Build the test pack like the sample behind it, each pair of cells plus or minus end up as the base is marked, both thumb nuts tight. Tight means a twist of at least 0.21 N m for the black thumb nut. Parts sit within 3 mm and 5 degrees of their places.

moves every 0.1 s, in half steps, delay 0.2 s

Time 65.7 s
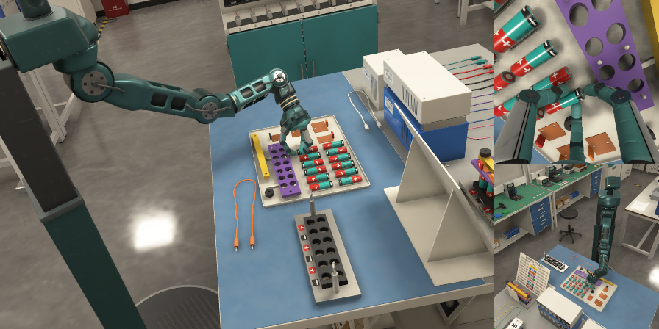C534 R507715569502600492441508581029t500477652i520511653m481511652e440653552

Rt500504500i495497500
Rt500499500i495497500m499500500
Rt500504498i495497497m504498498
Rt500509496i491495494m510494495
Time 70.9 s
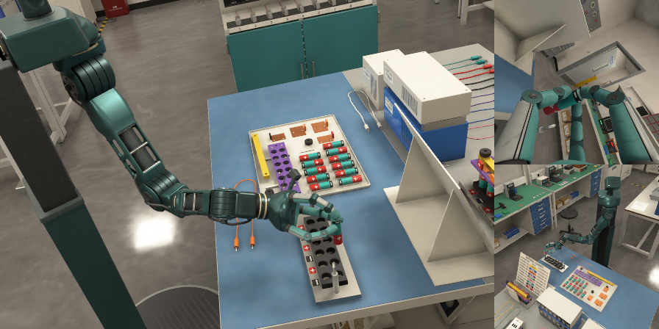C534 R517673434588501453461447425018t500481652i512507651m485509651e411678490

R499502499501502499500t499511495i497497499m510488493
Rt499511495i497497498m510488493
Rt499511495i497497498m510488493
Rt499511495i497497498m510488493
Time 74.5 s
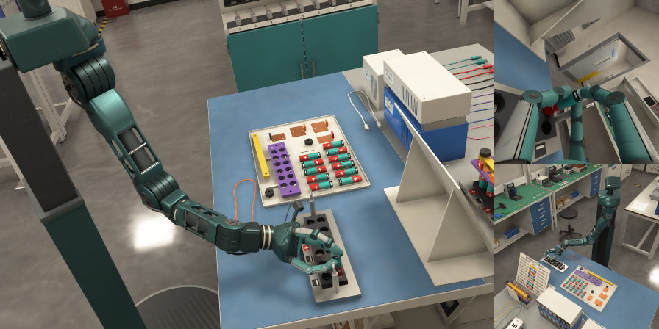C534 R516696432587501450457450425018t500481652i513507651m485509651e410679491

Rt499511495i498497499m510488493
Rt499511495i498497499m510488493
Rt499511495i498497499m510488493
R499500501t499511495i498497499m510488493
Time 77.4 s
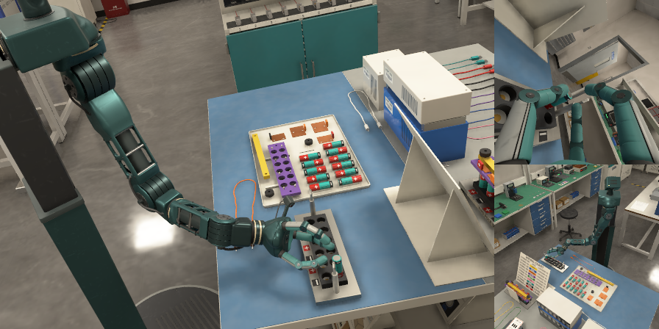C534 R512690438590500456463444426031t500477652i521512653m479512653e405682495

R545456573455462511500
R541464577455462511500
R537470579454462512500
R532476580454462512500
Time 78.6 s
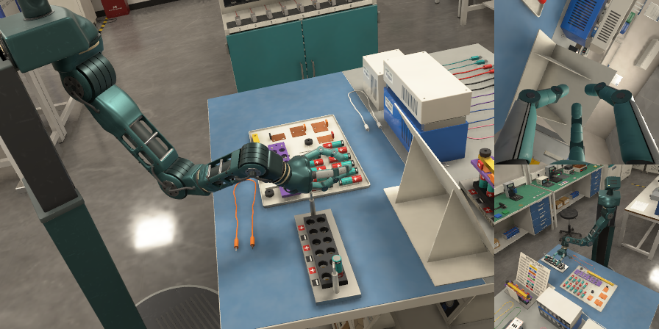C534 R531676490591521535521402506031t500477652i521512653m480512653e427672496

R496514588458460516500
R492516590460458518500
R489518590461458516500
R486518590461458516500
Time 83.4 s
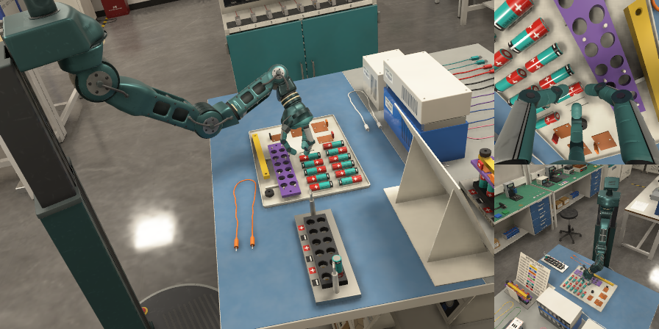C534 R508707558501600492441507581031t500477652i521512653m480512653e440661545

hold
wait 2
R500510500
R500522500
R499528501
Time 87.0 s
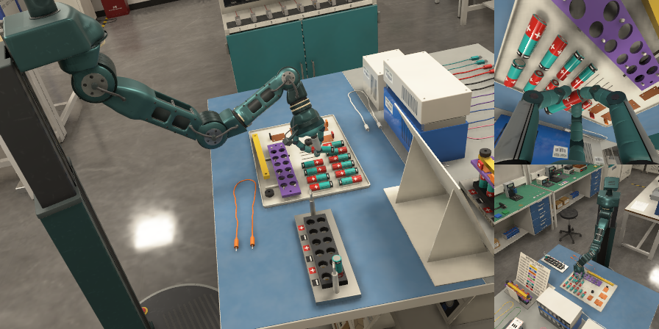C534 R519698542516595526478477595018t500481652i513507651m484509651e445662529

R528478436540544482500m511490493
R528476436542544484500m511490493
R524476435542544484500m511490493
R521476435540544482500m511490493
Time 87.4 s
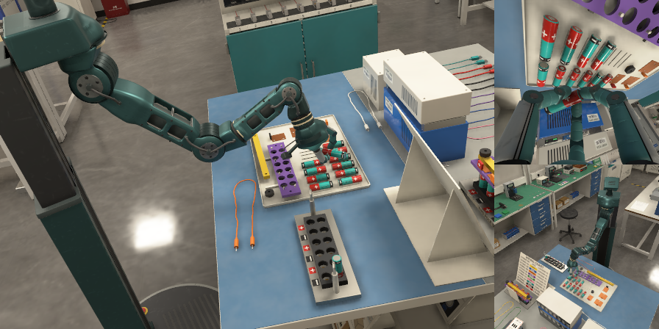C534 R525694530537583542501454589018t500481652i513507651m484509651e445664519

R518476435540544482500i492495496m511490493
R515474436542544484500t499512495i493496497m511489493
R511474434542544484500m511489493
R509474433542544484500m511489493
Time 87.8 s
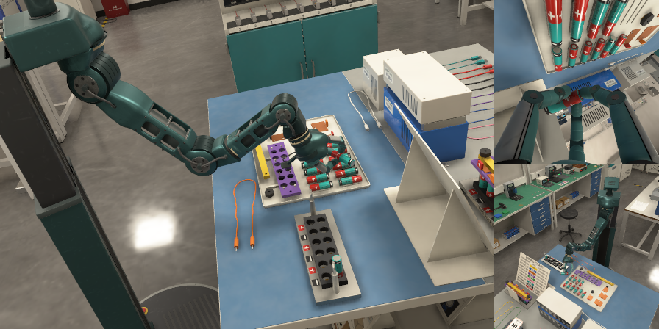C534 R531687515563560549521426564018t500481652i513508651m484509651e439669507

R507476433542544484500t499511495m511489493
R504474433542544484500t499511495m511489493
R499476432542542484500m511489493
R496476429543542485500m511489493
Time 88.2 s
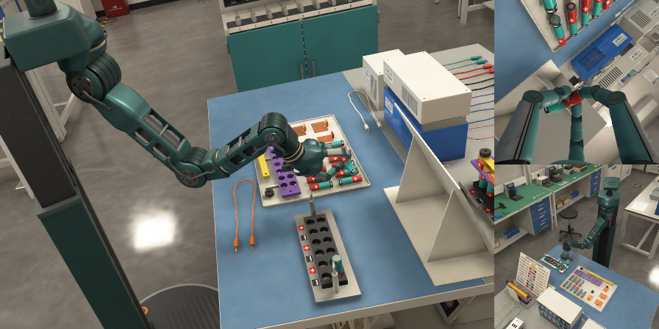C534 R533681501584538539527409530018t500481652i513508651m484509651e433672500

R494478430543542485500m511489493
R491480430545542486500m511489493
R488480427545540486500t499512494i494496497m511488492
R482484427545540486500t499512494m511488492
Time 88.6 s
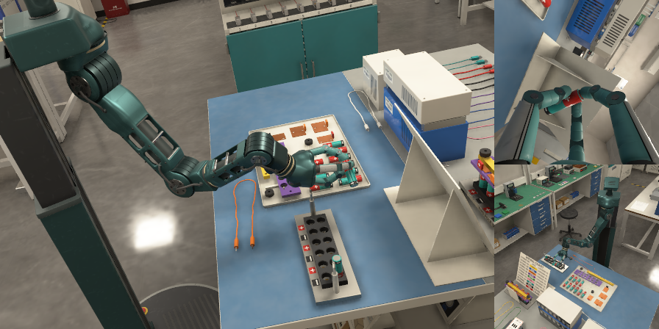C534 R533677487595521523522402497018t500481652i513508651m484509651e427675497

R479486427544540484500m511488492
R477488428544540484500t499511495m510489493
R474490428546538485500t499511495m510489493
R471494428547538483500t499511495m511488493
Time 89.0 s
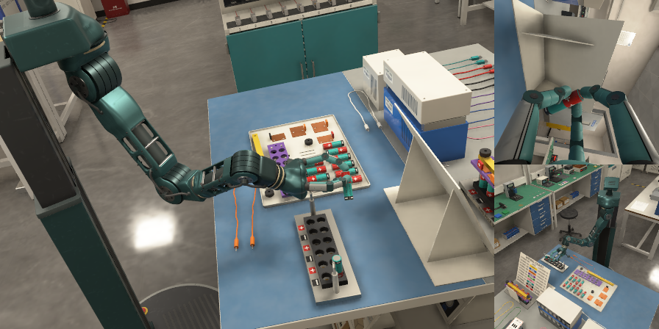C534 R528672469600506495503410457018t500481652i513508651m484509651e419679495

R468498428546538482500t499511495m511488493
R467502429543536482500t499511495i494497498m511488493
R466506434542534484500t499511495m511488493
R469508445535528486500t499511495m511488493
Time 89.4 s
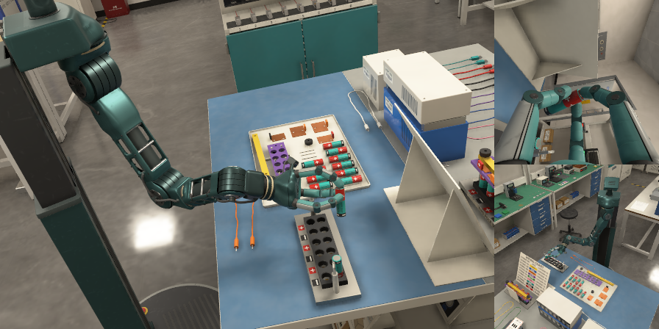C534 R522672453595500469478430432018t500481652i513508651m484509651e412681495

R472508456528524487500t499511495m511488493
R480510468519516491500t499511495m511488493
R486512479511510494500t499511495i495497497m511488493
R494508489t499511494m511488492
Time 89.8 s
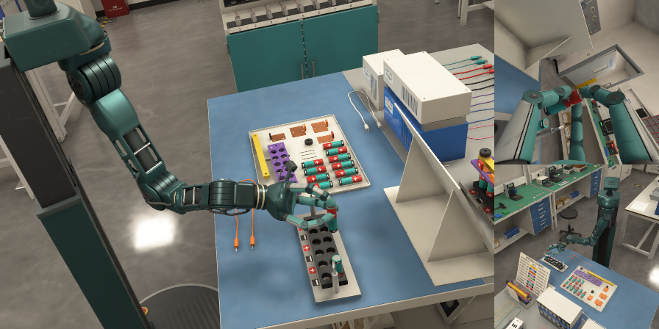C534 R516674443588500453460448424018t500481652i513508652m484509651e408683496

R499502499501502499500t499511494m511488492
R501498501500502500500t499511495m511488493
Rt499511495m510488493
Rt499511495m510488493
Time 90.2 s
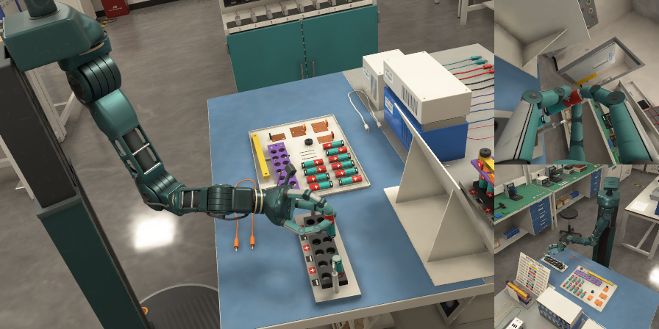C534 R515675441587500451457450424018t500481652i513508651m485509651e408683496

Rt499512495m510488493
Rt499512495m510488493
Rt499512495m510488493
Rt499511495m510488493
Rt499511495m510488493
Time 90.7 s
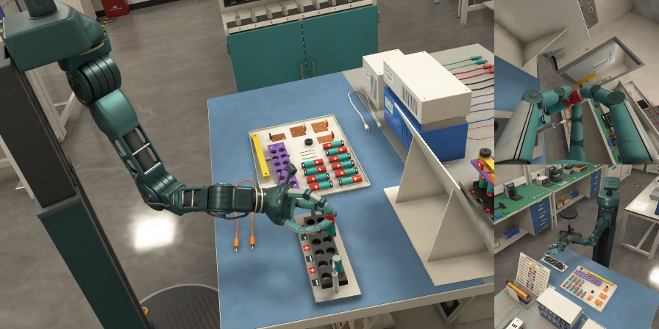C534 R515675442587500451457450425018t500481652i513508651m484509651e408683497

R500502500t499511495m510488493
R500512500t499512495m510488493
R500526500t499512495m510488493
R500544500t499511495m510488493
R501560501500498497500t499511495m510488493
R501566501t499511495i496498498m510488493
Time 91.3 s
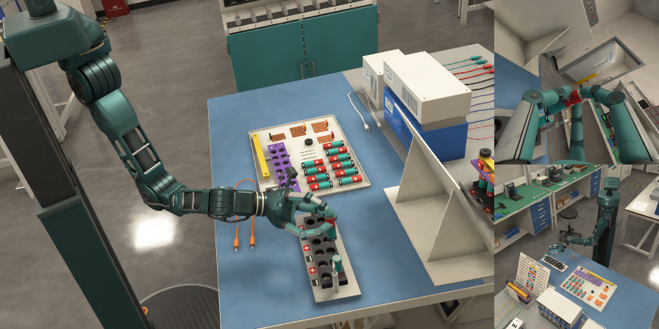C534 R515680441587500451457450425018t500481652i513508651m484509651e407683497

R499562499500502500500t499512495m510488493
R499548499500502503500t499512495m510488493
R499532499t499511495m510488493
R499514499t499511495m510488493
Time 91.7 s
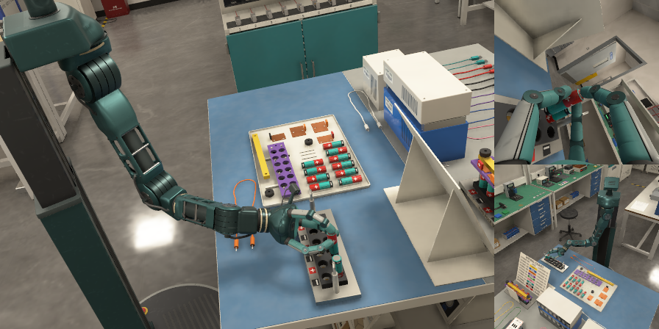C534 R516692441587500451457450425019t500481652i513508652m484509651e406684498

Rt499511495m510488493
R500500500t499511495m510488493
Rt499511495m510488493
Rt499511495m510488493
Rt499511495m510488493
Rt499511494m510488493
Rt499511494m510488493
Rt499511495m510488493
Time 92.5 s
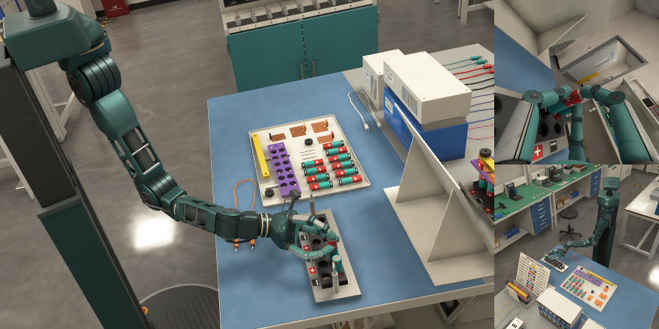C534 R515694441587500451457450424019t500481652i513508652m484509651e406684498

Rt499511495m510488493
R500500500t499511495m510488493
R500504500t499512495m510488493
R500508500501502501500t499512495m510488493
R500510500t499511495m510488493
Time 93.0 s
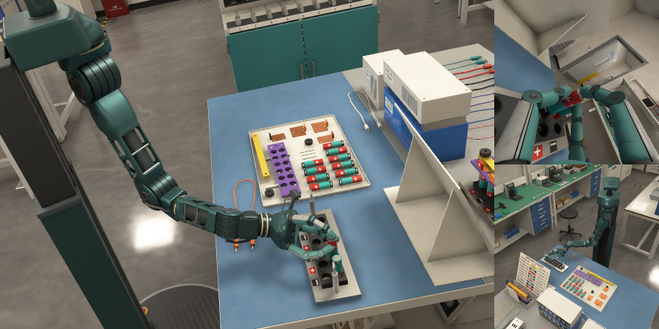C534 R515694441587500451457450424019t500481652i513508651m484509651e406684498

R500512503t499511495m510488493
R499514501t499511495m510488493
R500512500t499511495m510488493
Rt499511495m510488493
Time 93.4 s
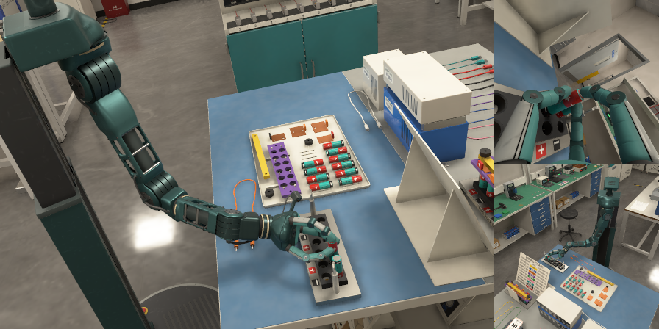C534 R516697441587501450457450425019t500481652i513508651m484509651e406684498

R500500500t499511495m510488493
Rt499511495m510488493
Rt499511495m510488493
R500500500t499511495m510488493
R500506500t499511495m510488493
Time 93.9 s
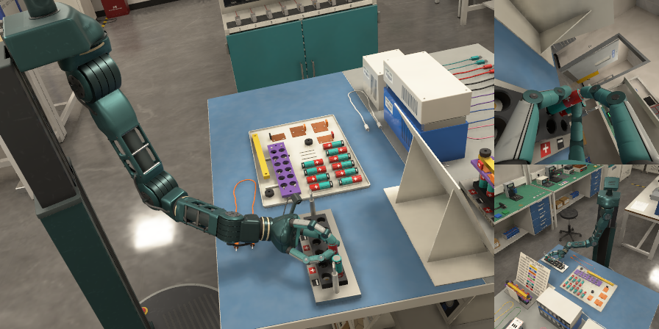C534 R515698441587501450457450424019t500481652i513508651m484509651e406684498

R500512500t499511495m510488493
R500512500t499511495m510488493
R500510500t499509496i497498499m508492495
R500506500t500503499i499499500m503497499
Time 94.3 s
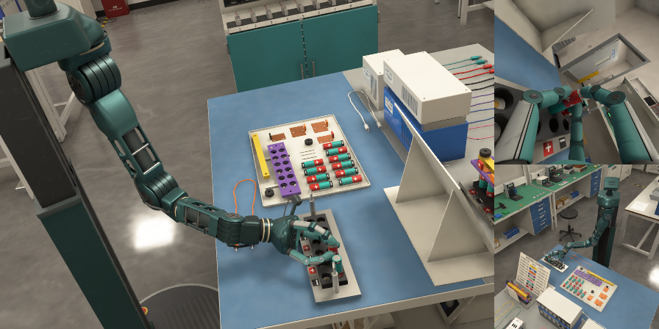C534 R516700441587501450457450424019t500481652i513508651m484509651e406684498

Rt500499500i501500500m499500500
Rt500499500i501501500
Rt500498500i502501500m499501500
Rt500498500i502501500m498501500
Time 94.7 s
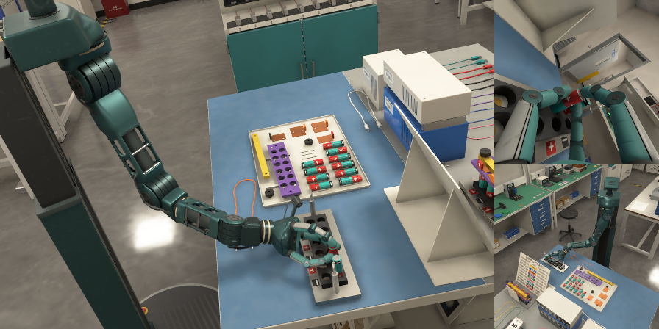C534 R516701441587501450457450425022t500479652i514508652m483510652e407683498

Rt500497500i503501500
Rt500499500
Rt500499500i504502500
Rm499501500
Rm498501501
Rt500499500i502501501
hold
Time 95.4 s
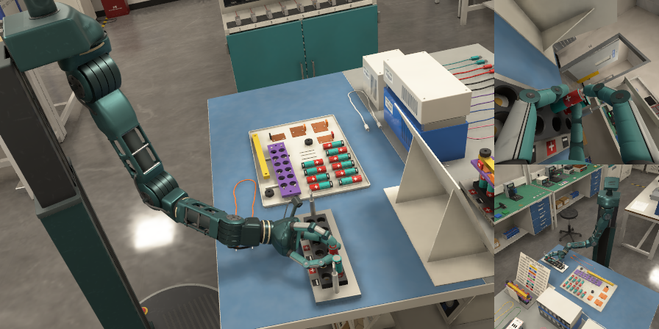C534 R516701441587501450457450424030t500476652i520511652m480511652e407683498

hold
R493492505
R483482509
R472470516
R470460521497498500500t500501500
R487448529480488504500
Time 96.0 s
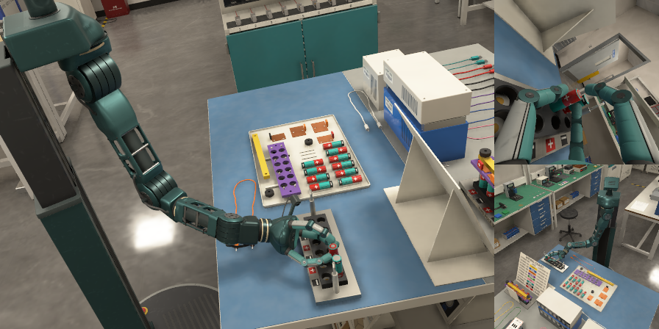C534 R513698443587501450457450424032t500476652i521512653m479512653e403685500

R510442536462478506500
R526444543452472508500
R533452546449470508500
R535460548448470510500
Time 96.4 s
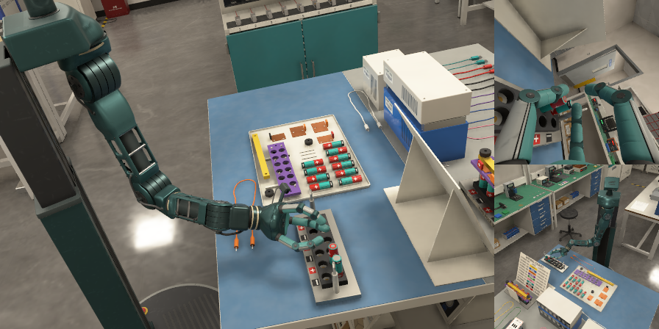C534 R512687450591496460467436431031t500477652i521512653m479512653e403685501

R534468549448470510500
R531474552450468511500
R531480555450468511500
R531486555450468511500
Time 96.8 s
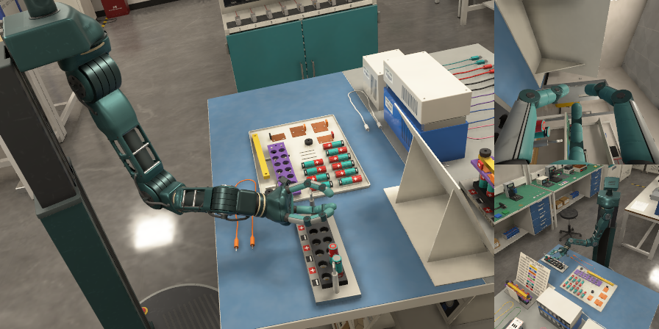C534 R519679460598492483485412454031t500477652i521512653m479512653e408683499

R530490557450468514500
R527496557450468514500
R524500560451466512500
R523506561453466514500
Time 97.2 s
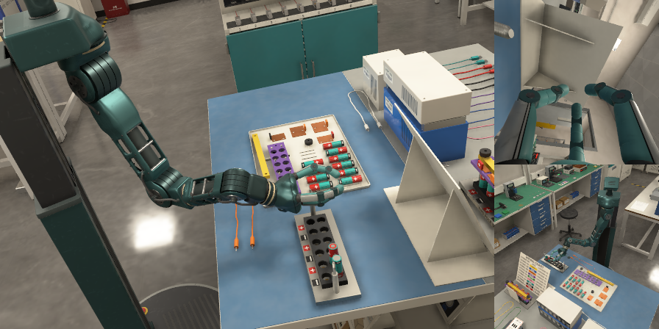C534 R525677471600498506499401483031t500477652i521512653m479512653e413681497

R520510561453466517500
R517512561453466517500
R514514562453464517500
R513518563454464518500
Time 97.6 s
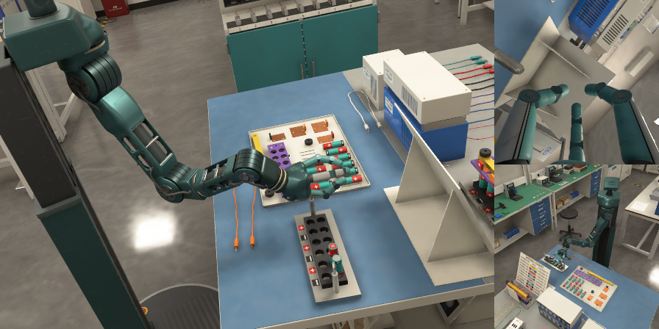C534 R530679486594517531509403524031t500477652i521512653m479512653e423678498

R510520563456464519500
R506522565457464518500
R500524565457464518500
R498524565456462519500
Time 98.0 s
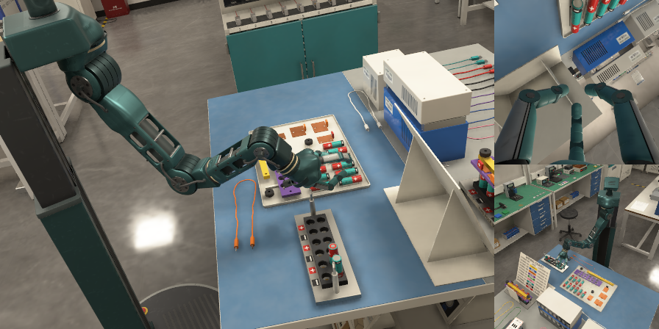C534 R532684500580540545510418557031t500477652i521512653m479512653e431674502

R495522565457462521500
R489524566459462522500
R485526567459462522500
R482524567457462521500
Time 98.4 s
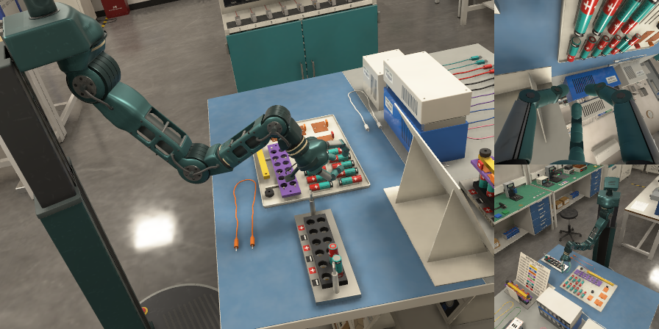C534 R530689514559565548500441581031t500477652i521512653m479512653e438670509

R478524566459462522500
R474522565459462522500
R469524564459462522500
R466524564457462521500
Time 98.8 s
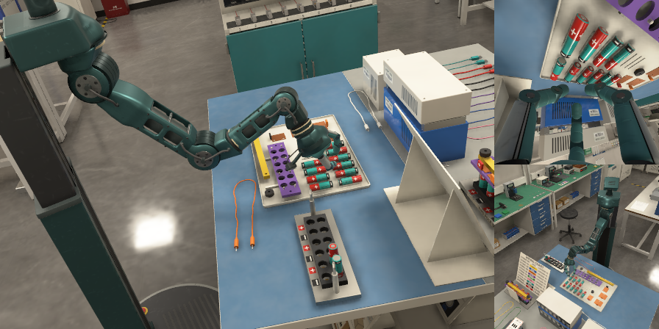C534 R526695527535586538483466593031t500477652i521512653m479512653e442666519

R462522563459464522500
R460522559460464520500
R460522553463466517500
R464522543468472514500
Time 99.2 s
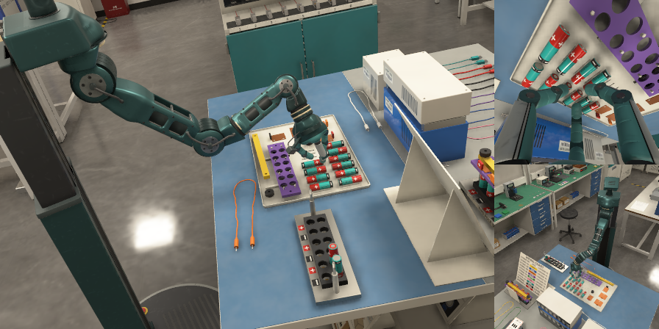C534 R518700538515597519464488592031t500477652i521512653m479512653e443664529

R470520533474478511500
R480520522482484508500
R487518515489490506500
R493512507494494503500
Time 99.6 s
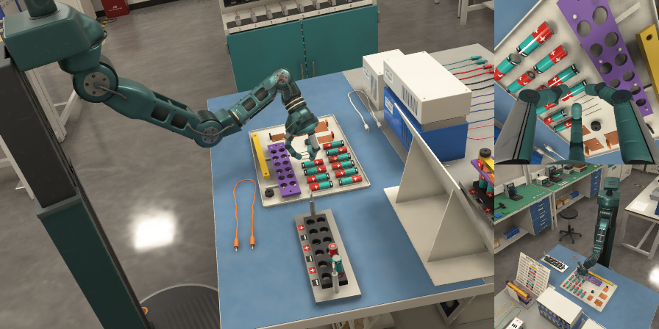C534 R510705548502600495444505583031t500477652i521512653m479512653e440663539

hold
hold
hold
hold
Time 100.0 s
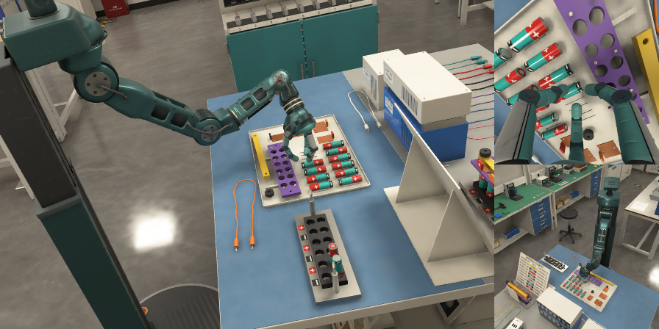C534 R509707549500600491441507580031t500477652i521512653m479512653e440663540

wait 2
R500512500
R500522500501502499500
R500528500
R501526499
R500526500
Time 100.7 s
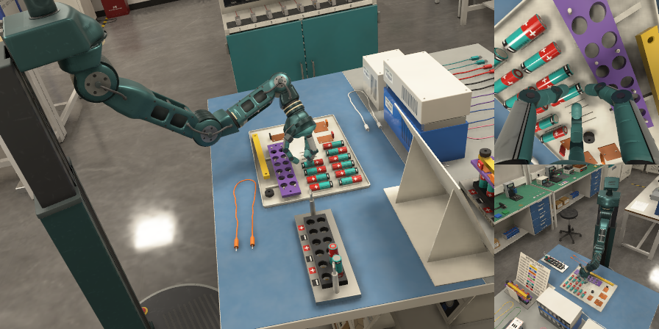C534 R509711549501600492442507581031t500477652i521512653m479512653e439664540

R500524500
R500516500
hold
R499504499
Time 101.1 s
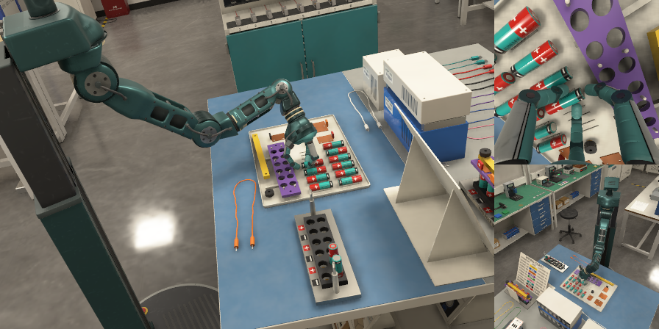C534 R509715549501600492442507581031t500477652i520512653m480512652e439665539

Rt500503500i497498500m502499500
Rt500505500i495497500m504498500
Rt500505500
Rt500500499i495497500m503498501
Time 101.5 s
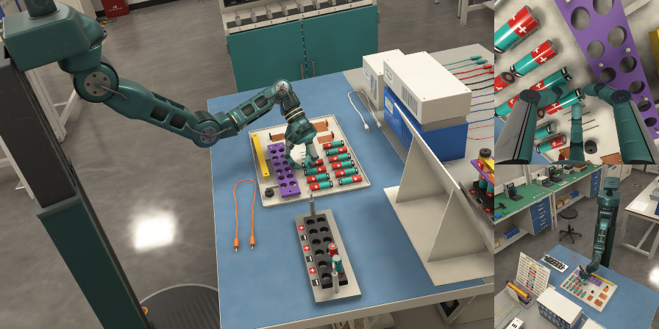C534 R509715549501600492442507581026t500479653i518510653m481511652e439665539

Rt500502499i497498499m501499500
Rt500507497i493496496m506496497
Rt500511496i489494493m511494494
Rt500512495i488493493m512493493
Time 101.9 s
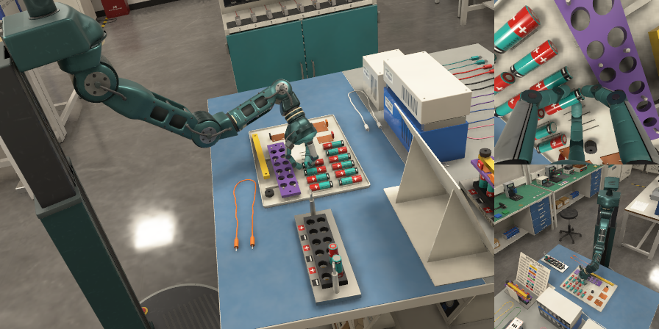C534 R509715549501600492442507581022t500480652i515509653m483510652e439665539

hold
Rm511493494
hold
Rm511493494
hold
R500498500
R500486500
R501470499500502500500
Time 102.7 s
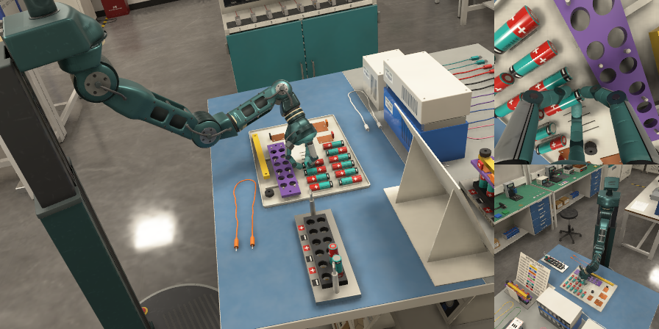C534 R509715549501600492442507581019t500481652i514508651m484509651e439665539

R508454488506506497500m511492494
R516444474511512494500t500509496i492495496m509493495
R526448453524524489500t500510496i491494496m510492495
R535456437533534481500t500511495i490494495m511492494
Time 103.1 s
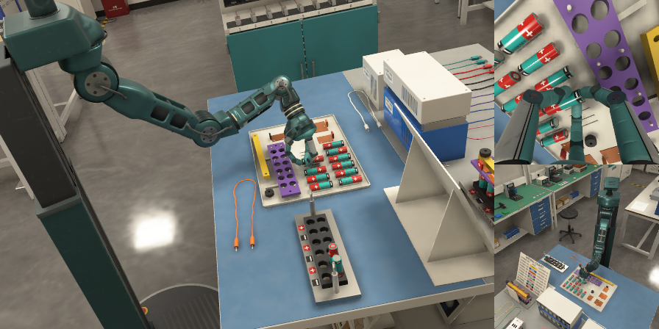C534 R510709547502600494444506583019t500481652i514508651m484509651e440664538

R539466427539538478500m511492494
R539470427541538475500m511491494
R539474430543540474500m511491494
R536476433541540472500m511491494
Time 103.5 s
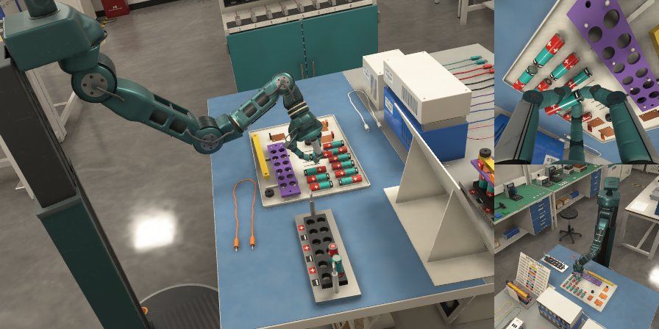C534 R518700535517597516465490593019t500482652i514508651m484509651e442666526

R534476436541540472500m511491494
R529476438541538472500m511491494
R525476439543538474500i493496496m511491494
R521474441543538474500m511490493
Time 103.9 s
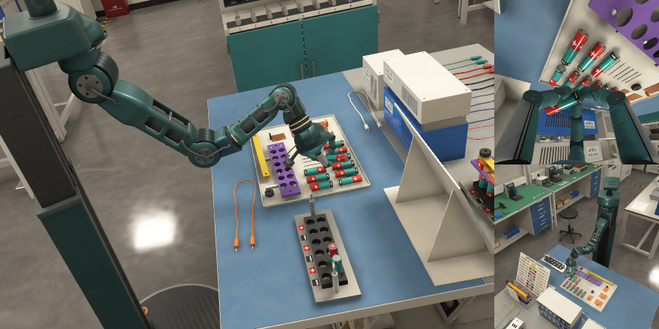C534 R526694522542583536488466593018t500481652i512507651m484509651e439669514

R518474444543538474500m511490493
R516474444544538475500m511490493
R511474446546538476500m510490494
R509474446546538476500m510490493
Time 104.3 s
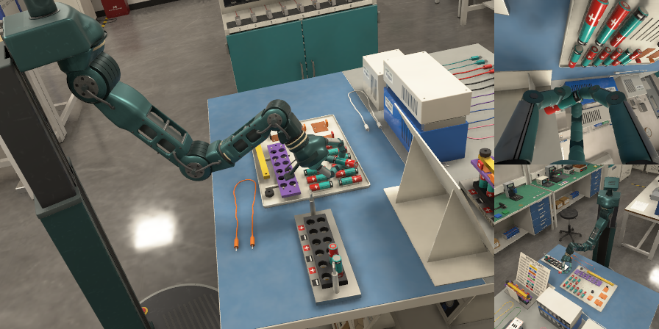C534 R531688510567560543503439579018t500481652i512507651m484509651e434673506

R506476446547538478500t499511495m510490493
R501478445546536479500t499511495m510489494
R497478444547536481500t499511495i494496497m510489494
R494480444550536480500t499511495m510489494
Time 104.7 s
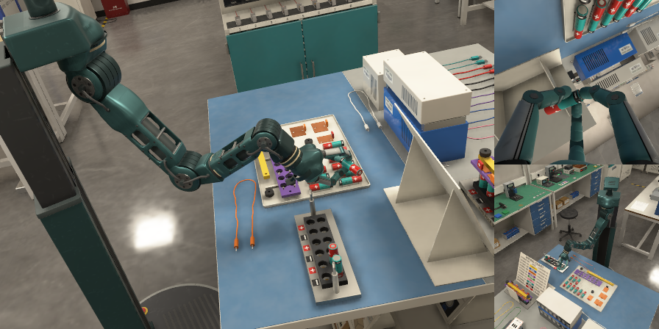C534 R534682498586533537510415552018t500481652i512507651m484509651e427676502

R490484445551534482500t499511495m511489493
R487486445550534483500t499511495m511489493
R486492444550534483500t499511495m511489493
R483496444550534483500t499512495i494497497m511489493
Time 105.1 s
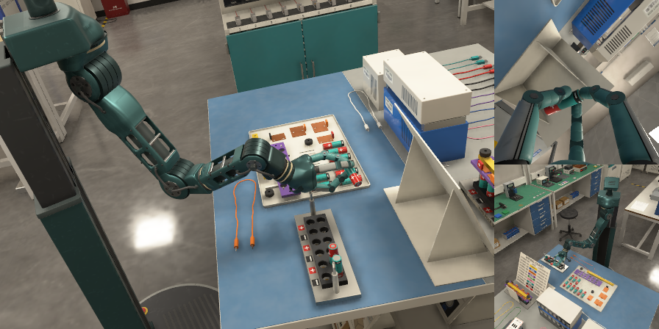C534 R532678486597510521507402516018t500482652i512507651m484509651e420679500

R480500444553532483500m511488493
R476504446554530485500t499511495m511488493
R475510445553530486500t499511495i495497498m511488493
R473516446555530487500t499511495m511488493
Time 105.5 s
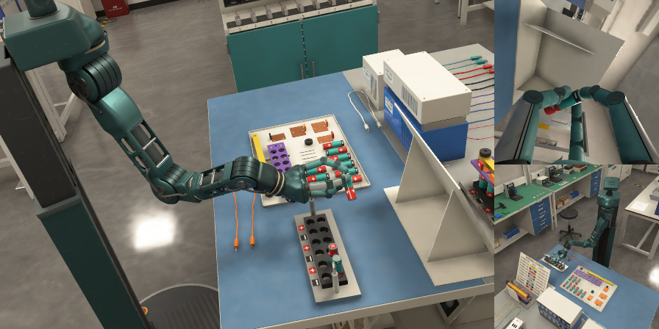C534 R530677475600496501497402483018t500482652i512507651m484509651e415681500

R471524449555530487500t499511495m511488493
R468530452555530487500t499511495m511488493
R467536454553528489500t499511495m511488493
R468540458549526490500t499511495m511488493
